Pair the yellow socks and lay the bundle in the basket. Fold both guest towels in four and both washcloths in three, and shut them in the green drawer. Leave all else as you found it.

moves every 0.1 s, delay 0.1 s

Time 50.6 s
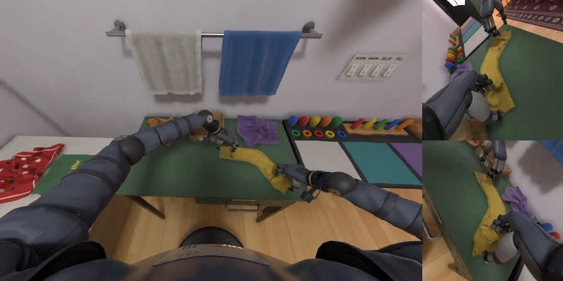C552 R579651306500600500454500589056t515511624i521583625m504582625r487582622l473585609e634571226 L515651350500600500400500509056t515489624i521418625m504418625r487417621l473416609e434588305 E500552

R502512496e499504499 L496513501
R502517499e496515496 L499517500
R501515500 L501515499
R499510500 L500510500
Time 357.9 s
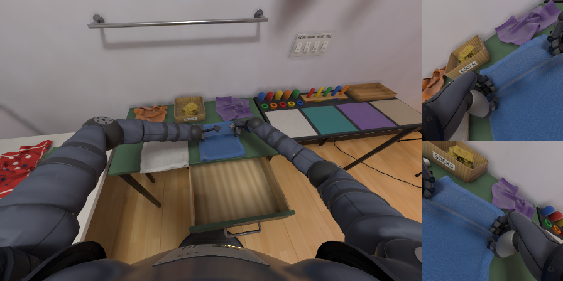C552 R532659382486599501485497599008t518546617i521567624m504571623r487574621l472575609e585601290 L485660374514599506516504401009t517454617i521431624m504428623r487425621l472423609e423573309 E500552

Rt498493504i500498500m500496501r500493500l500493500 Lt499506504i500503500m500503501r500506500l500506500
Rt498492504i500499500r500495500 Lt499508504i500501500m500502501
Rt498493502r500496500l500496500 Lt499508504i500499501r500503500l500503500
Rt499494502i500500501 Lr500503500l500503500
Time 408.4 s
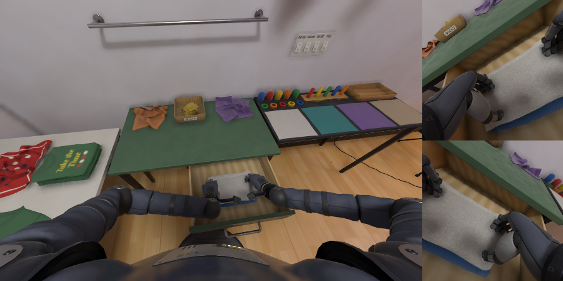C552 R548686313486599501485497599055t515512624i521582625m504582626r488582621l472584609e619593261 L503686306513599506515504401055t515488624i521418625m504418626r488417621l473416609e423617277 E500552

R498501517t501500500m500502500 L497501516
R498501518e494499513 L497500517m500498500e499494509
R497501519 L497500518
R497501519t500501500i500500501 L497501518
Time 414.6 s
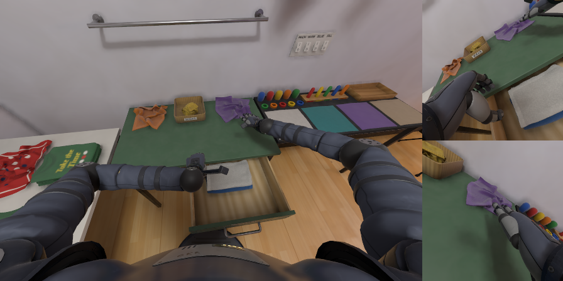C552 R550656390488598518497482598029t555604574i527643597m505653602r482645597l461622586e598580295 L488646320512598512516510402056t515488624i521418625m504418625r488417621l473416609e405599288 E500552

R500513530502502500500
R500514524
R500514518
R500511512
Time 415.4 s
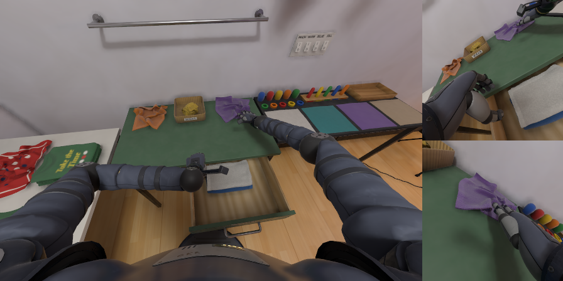C552 R550665405489597520499480598029t555604574i527643597m505653602r482645597l461622586e575584304 L488646320512598512516510402056t515488624i521418625m504418625r488417621l473416609e405599288 E500552

hold
R500503499499500500500
R500506498
R499507497499500500500
R499507497498500500500
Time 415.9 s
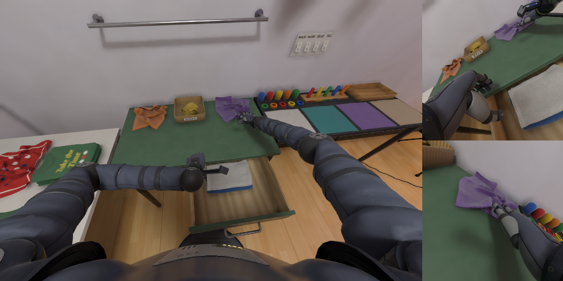C552 R550666405489598519499481598029t555604574i527643597m505653602r482645597l461622586e574585304 L488646320512598512516510402056t515488624i521418625m504418625r488417621l473416609e405599288 E500552

R500507497
R501507498499500500500
R500504499
hold
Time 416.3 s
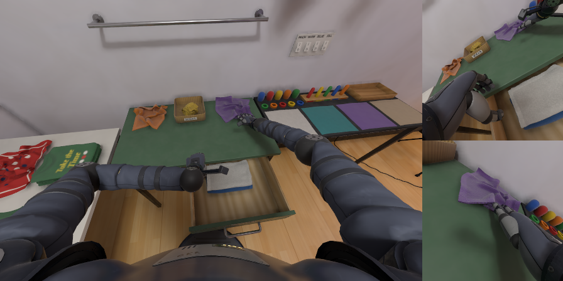C552 R550669403489598517499483598029t555604574i527643597m505653602r482645597l461622586e572586304 L488646320512598512516510402056t515488624i521418625m504418625r488417621l473416609e405599288 E500552

R500500500
hold
hold
R500502495
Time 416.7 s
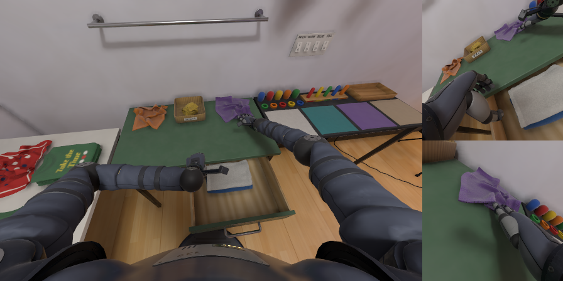C552 R550669404489598517499483598029t555604574i527643597m505653602r482645597l461622586e572587304 L488646320512598512516510402056t515488624i521418625m504418625r488417621l473416609e405599288 E500552

R500503490e514494499
R500503484499500500500e522494496
R499502479r500499501e528499491
R499501477e529502487
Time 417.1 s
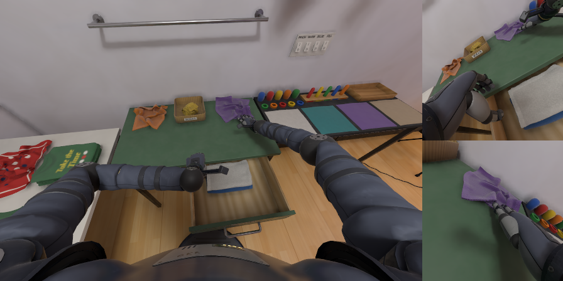C552 R550670400489598517498483598030t555604574i527643597m505655600r482646596l461622586e578585303 L488646320512598512516510402056t515488624i521418625m504418625r488417621l473416609e405599288 E500552

R500501476m499498503r500498502e527503486
R500501476m499497503r500498502e524503486
R499501478e520503487
R499501482m500497503r500499502e515502490
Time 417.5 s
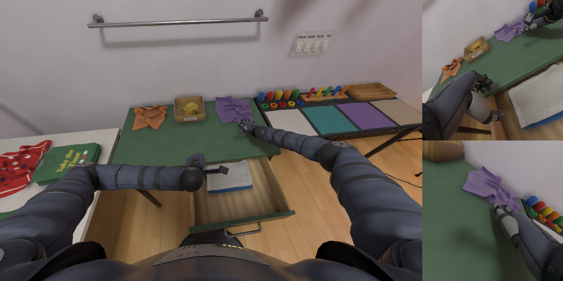C552 R550670390489598517498482598030t555604574i527643597m504655601r482645597l461622586e590587297 L488646320512598512516510402056t515488624i521418625m504418625r488417621l473416609e405599288 E500552

R500501487499500500500r500499502e510501493
R500502492e505500497
hold
hold
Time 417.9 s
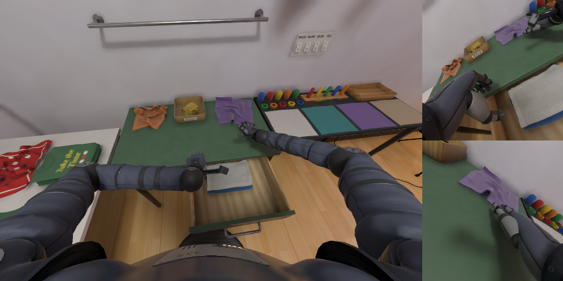C552 R549670384489598517498482598029t555604574i527643597m504654601r482645597l461622586e595587294 L488646320512598512516510402056t515488624i521418625m504418625r488417621l473416609e405599288 E500552

hold
R500497500 L497499500t500495500i500505500m500505500r500505500l500505500
R500491500m501497503 L494499500
R499485501 L489497501t500495500i500505500m500505500r500505500l500505500
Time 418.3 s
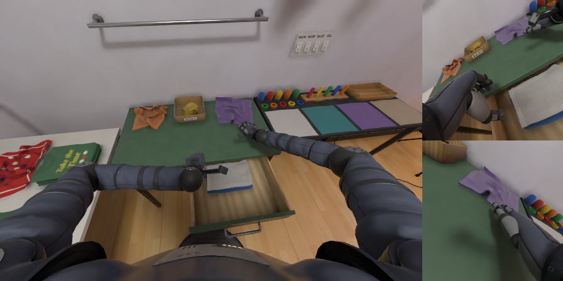C552 R549669384489598517499483598029t555604574i527643597m504653603r482644598l461622586e595587294 L487645320512598512516510402051t515486624i521420625m504420625r488420621l473419609e405599287 E500552

R497480502m500501499r500500499 L483496502i500502500m500501500r500503500
R491482503500499500500r500501499 L477495504t501486498i500507499m500504499
R485487503500498500500m500502498 L473494505t500497500i500502500m500501500
R478491504500497500500 L471494506499501500500t500487498i500508499m500505499e473481490
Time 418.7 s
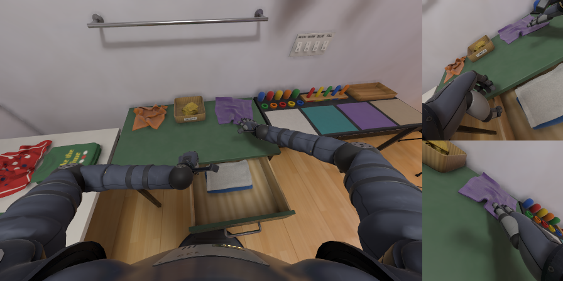C552 R547662385489598517498483599029t555604574i527643597m504653603r482645598l461622586e597583295 L479643321512598512516510402036t516477624i521426625m504424625r488424621l473422609e397596285 E500552

R473493506500496500500 L470494507t499506501i500498501m500500501e472479489
R470495506500497500500 L469495508499500500500m500499500e474481487
R469497506500497500500 L469495508
R468501507500496500500 L469495509499500500500
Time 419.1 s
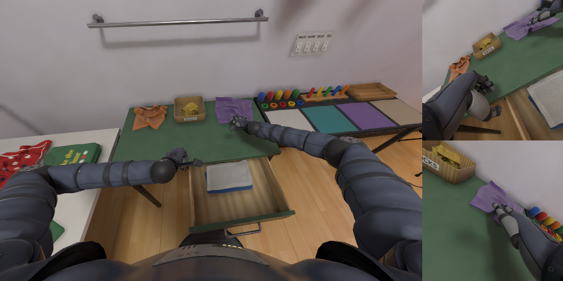C552 R535659387488598516493483598029t555604574i527643597m505653602r482645598l461622586e591582299 L466641324512599511515509402039t515480624i521426626m504425625r488424621l473422609e386588279 E500552

R468505508500496500500e472502512 L470496509
R471509507500496500500e472503510 L472497510499500500500
R476512507500496500500e473505507 L474498509
R486517504 L481499506
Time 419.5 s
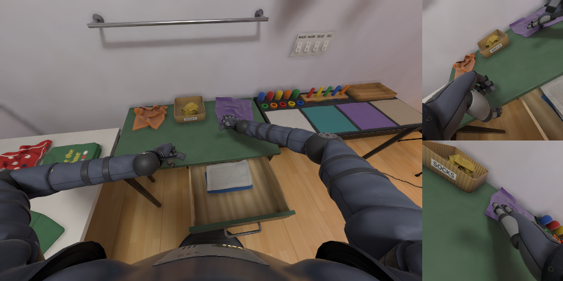C552 R521662390487598515486484598029t555604574i527643597m505653602r482645598l461622586e579583304 L453639328512599509515507401042t515481625i521425626m504424625r488424621l473422609e376580272 E500552

R495519502 L488500504
R500517500 L493500502499499500500
R501512500 L497500501
R500506500 L499500501500500500500
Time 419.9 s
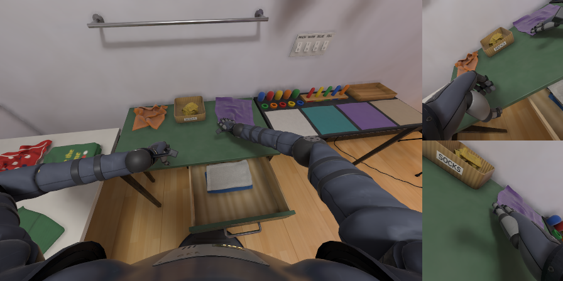C552 R519669391487598514485484598029t555604574i527643597m505653602r482645598l461622586e571588304 L448639330513599509516507401042t515481625i521425626m504424625r488424621l473422609e373577269 E500552

hold
R500501500500500500500 L500500500
R501501500
Rm500499502r500499501
